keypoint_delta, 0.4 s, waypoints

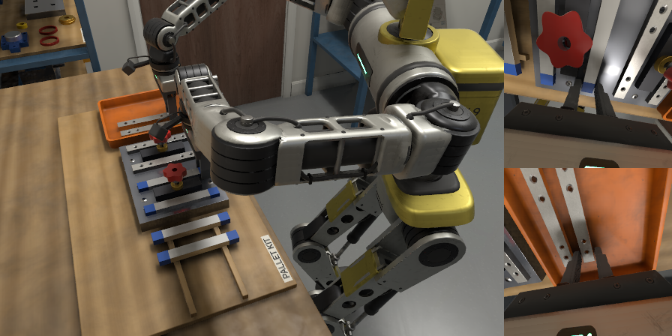R -204 638 930, 0 100 0, -37 0 93, 26. L -102 620 696, 1 100 0, -36 0 93, 26. Base. Camera 1520, 0 67 75, 100 0 0

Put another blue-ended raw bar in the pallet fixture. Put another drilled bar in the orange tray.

R501473498502500495498500504 L501483498495500511504500489
